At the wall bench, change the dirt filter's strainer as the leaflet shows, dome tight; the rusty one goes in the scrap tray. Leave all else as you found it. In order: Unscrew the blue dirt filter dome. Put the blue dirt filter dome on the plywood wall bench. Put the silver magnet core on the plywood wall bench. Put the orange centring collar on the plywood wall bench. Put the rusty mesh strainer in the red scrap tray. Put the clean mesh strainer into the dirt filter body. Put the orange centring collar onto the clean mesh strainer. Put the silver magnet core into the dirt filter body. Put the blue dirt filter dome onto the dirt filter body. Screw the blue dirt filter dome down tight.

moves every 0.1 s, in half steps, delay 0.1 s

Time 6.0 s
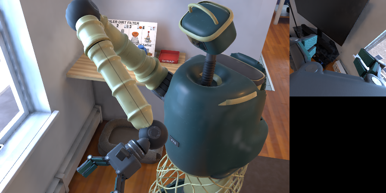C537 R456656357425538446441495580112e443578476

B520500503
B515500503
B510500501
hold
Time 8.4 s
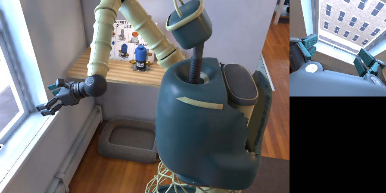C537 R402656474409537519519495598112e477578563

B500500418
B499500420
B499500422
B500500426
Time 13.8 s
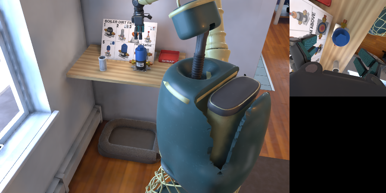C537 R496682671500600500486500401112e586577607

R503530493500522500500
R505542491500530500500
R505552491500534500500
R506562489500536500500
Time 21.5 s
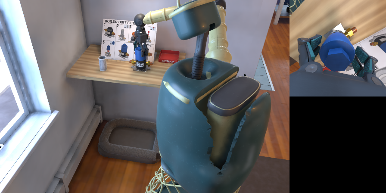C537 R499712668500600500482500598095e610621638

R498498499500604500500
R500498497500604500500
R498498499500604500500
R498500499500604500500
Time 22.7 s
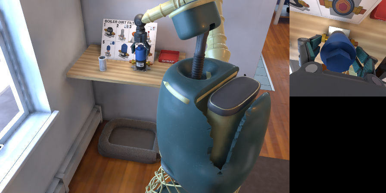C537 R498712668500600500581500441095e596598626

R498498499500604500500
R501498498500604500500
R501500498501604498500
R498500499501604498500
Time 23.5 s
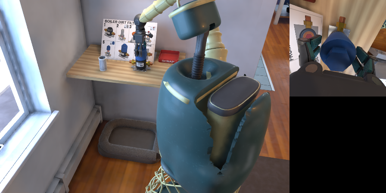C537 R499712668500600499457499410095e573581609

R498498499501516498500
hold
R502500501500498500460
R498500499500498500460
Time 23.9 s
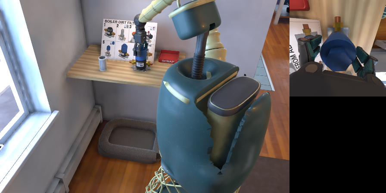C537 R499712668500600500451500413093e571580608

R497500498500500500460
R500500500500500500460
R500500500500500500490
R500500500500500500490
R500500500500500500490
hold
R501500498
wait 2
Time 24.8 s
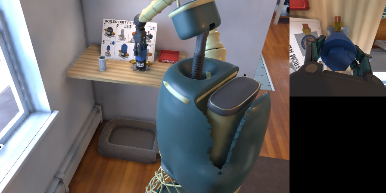C537 R498712668500600500451500413078e571580608

R501500498500456500500
R501500498500412500500
R503500500500396500500
R500498500500394500500
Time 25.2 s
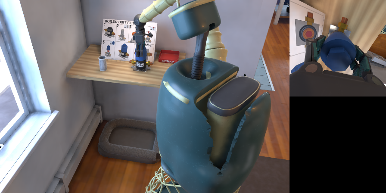C537 R498712668501600500510500401078e580584614

R502498501499394502500
R502498501499396502500e557542541
R500498503499396502500
R500498503500394500500
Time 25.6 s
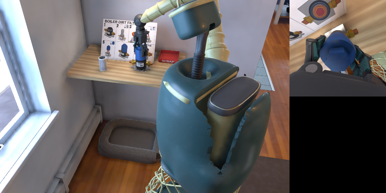C537 R499712667500600500571500430078e592593623

R500498503500394500500
R500498503500396500500
R500498503500394500500
R500498503500394500500
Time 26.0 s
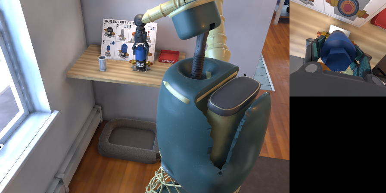C537 R499712667500600500600500502078e600603629

R499498502500396500500
R496498502498396499500
R496498502498394499500
R496498502500394500500
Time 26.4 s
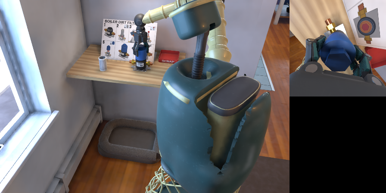C537 R499711668501600500569500572078e605612634

R499498502500394503500
R497498500500394503500
R497498500499394502500
R497498500500396500500
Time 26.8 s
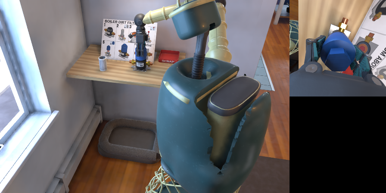C537 R499711668500600500486500599078e609619638

R497496500499396502500
R497496500499394502500
R497496500498394499500
R496496499498394499500
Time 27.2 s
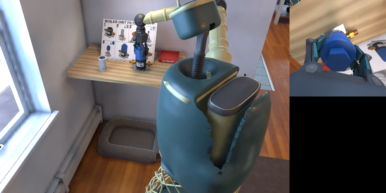C537 R499711668500600501420500560078e612625640

R496496499498396499500
R498496499498396499500
R498496499498396499500
R498496499498394499500
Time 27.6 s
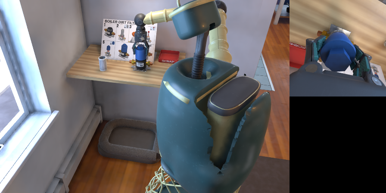C537 R499711668500600500400500495077e613630642

R498496499500394500500
R498496499500396500500
R500496500500396500500
R501496498500402500500
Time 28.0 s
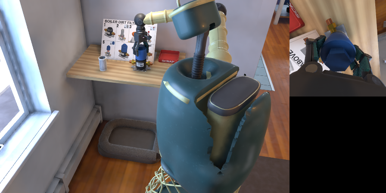C537 R499711668500600500434500425077e614634643

R501496498500440500500
hold
R500496500500498500500
hold
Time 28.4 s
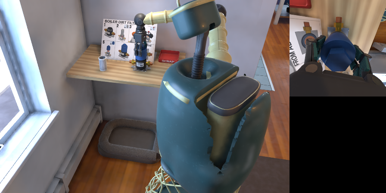C537 R499711668500600500457500410077e614635643

hold
R501496498500500500517
hold
hold
R497500497
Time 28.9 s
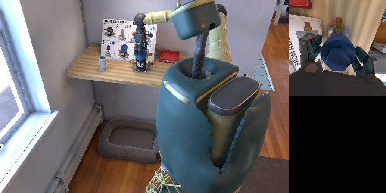C537 R499710668500600500457500410095e615635643

R497502498500508500500
R498500499500544500500
R500498500500584500500
R498498499500602500500
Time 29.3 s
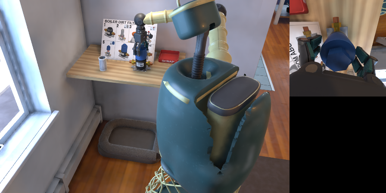C537 R499711668500600500423499436095e614633643

R498498499501604498500
R500500500501604498500
R498500499500604500500
R500498497500606500500
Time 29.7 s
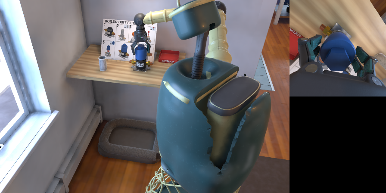C537 R498711668500600500400500509095e613629641

R501498498500606500500
R498498499502604501500
R498500499500604500500
R498500499500604500500
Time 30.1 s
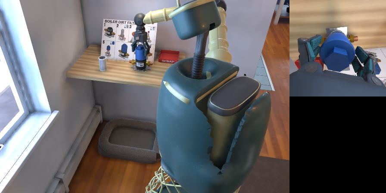C537 R499711668500600500430500571095e611624640

R498498499500604500500
R501498498500604500500
R500498500500604500500
R498498499500604500500
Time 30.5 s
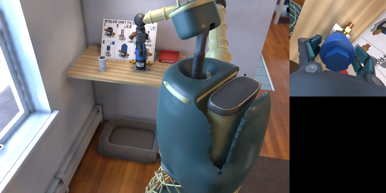C537 R499711668500600500501500600095e609618637

R498500499500604500500
R498500499501604498500
R501498498501604498500
R500498500502604501500
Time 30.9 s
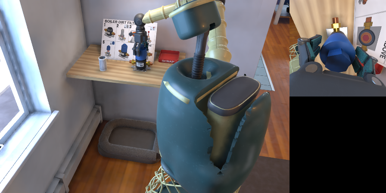C537 R498711668500600500572500569095e605611634

R500498497500604500500e476460478
R498498499500604500500
R498498499500604500500
R498500499500606500500
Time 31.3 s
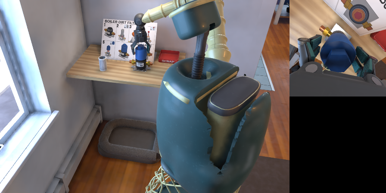C537 R498711668500600500599500487095e600603629

R500500500501604498500
R500498500501604498500
R501498498500604500500
R500498497500604500500
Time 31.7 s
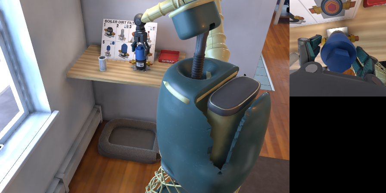C537 R499711668500600500560500420095e593594623

R498500499500604500500e446454459
R497500500501604498500
R500498500501602498500
R500498497500596500500
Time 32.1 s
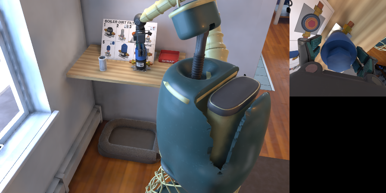C537 R498711668500600500496500400095e581584614

R500500497500590500500
R500500500500564500500e448474463
R500498500501528498500
hold
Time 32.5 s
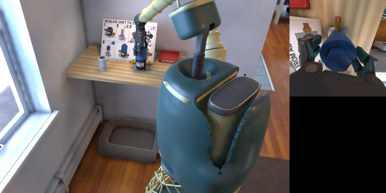C537 R498711668500600500451500413095e571579607

R500500500500500500460
R500502500500500500460
R498500499500500500460
R498498499500498500460
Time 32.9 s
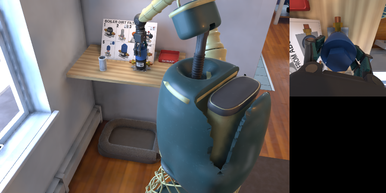C537 R498711668500600500450500413078e571579607

R500500500500498500490
R500500500500500500490
R500500500500500500490
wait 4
R500500500500456500500
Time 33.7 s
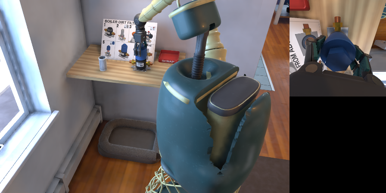C537 R498711668500600500451500413078e571579607

R501500498500412500500
R500498500500396500500
R500498500499396502500
R499498502499394502500
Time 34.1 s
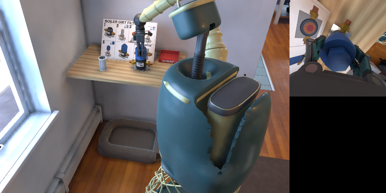C537 R498711667501600500530500405078e583586616

R502498501499394502500
R499498502499396502500
R500498503499396502500
R500498503500394500500
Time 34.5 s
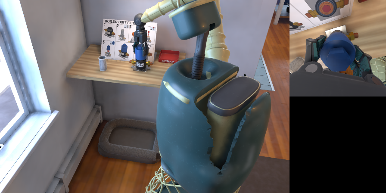C537 R499711667500600500584500446078e595595624

R500498503500394500500
R500498503499396502500
R499498502500394500500e528540525
R499498502500396500500
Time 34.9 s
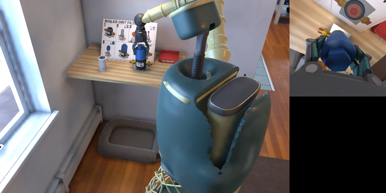C537 R499711667500600500598500522078e602605631

R497498503500394500500
R498496503500394500500
R496496502500396500500
R496496502500396500500
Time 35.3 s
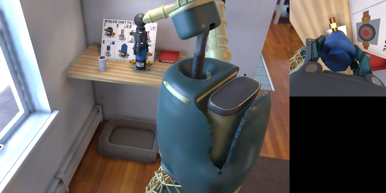C537 R499711668500600500553500585078e607613635

R496496502500394500500
R497496500500394500500
R497496500499394502500
R497496500499394502500
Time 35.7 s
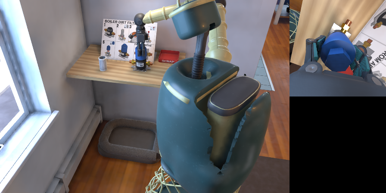C537 R499711668500600500467500594078e610620638

R497496500499396502500
R496496499499396502500
R496496499500394500500
R496496499500394500500
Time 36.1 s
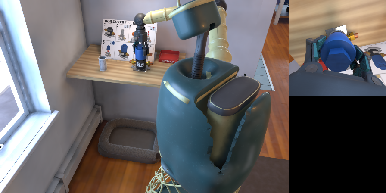C537 R499711668500600501414500551078e612626640

R497496497498396499500
R498496499498394499500
R498496499498394499500
R498496499498396499500
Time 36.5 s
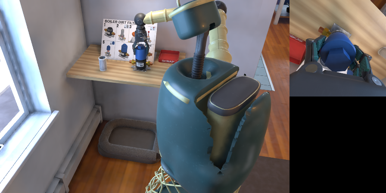C537 R499710668500600500406500465078e614630642

R498496499500396500500
R500496500500396500500
R501494498500404500500
R500488500500438500500
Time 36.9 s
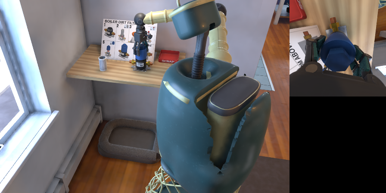C537 R499710668500600500448500415078e614634643

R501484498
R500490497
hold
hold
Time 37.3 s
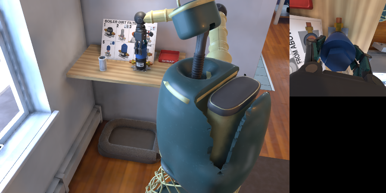C537 R499708668500600500456500410078e615634643

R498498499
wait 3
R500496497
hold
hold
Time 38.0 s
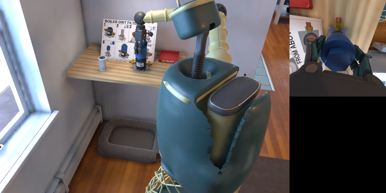C537 R499708668500600500456500410078e615634643

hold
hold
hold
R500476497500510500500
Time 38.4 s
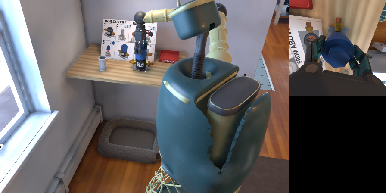C537 R499708668500600500455500411078e615633643

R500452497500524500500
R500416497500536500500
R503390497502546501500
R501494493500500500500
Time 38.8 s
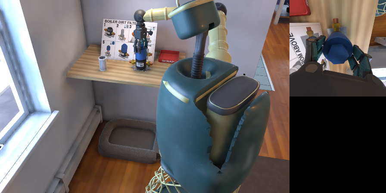C537 R499705668501600499445500417078e614632642

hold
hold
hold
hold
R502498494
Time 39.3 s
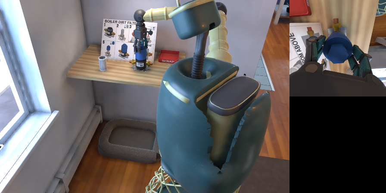C537 R499705668501600499444500417078e614632642

R501498496
R500498497
R500500497499500502517
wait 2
R500500500498500499500
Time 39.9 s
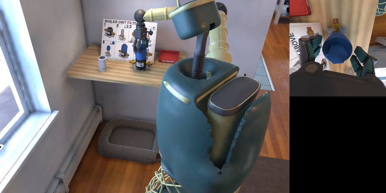C537 R499705667500600499444499417095e615632642

R500500500498504499500
R498502499500520500500
R498504499500542500500
R498506499501566498500
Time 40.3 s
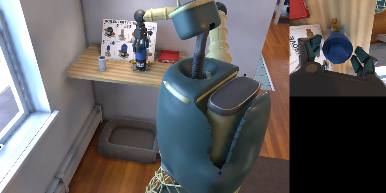C537 R499705668500600498432499427095e614631642

R498506499501584498500
R500508497501592498500
R500508497503594500500
R498508499502594501500
